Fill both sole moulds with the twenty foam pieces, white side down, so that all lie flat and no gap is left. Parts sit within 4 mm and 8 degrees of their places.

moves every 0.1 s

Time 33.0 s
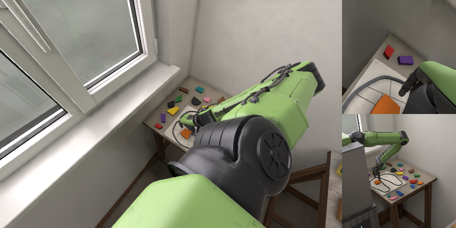C557 R520671335511599496426510566040t515509625i515585626m506544574r490540566e584568318 E451556

hold
hold
R501505501502500502500
R501509501504499503500
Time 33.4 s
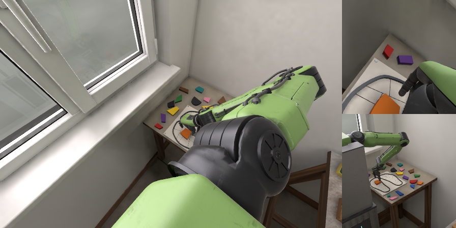C557 R520672335510599498426509566041t515509625i515585626m506544574r490540566e586569315 E451556

R500511499505499504500
R498512498505499504500
R498512498504500503500
R498512499503500502500
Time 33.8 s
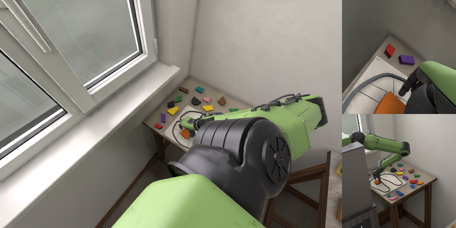C557 R519677335505600505425501566041t515509625i515585626m506544574r490540566e591582302 E451556

R499507500
hold
hold
Rt500506500i500496500
hold
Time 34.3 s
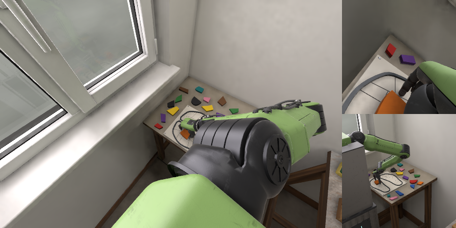C557 R519679335504600506425499566039t515510625i515584626m506544574r490540566e591585299 E451556

Ri500496500
Rt500503500i500495500
Rt500503500i500495500
Rt500503500i500495500
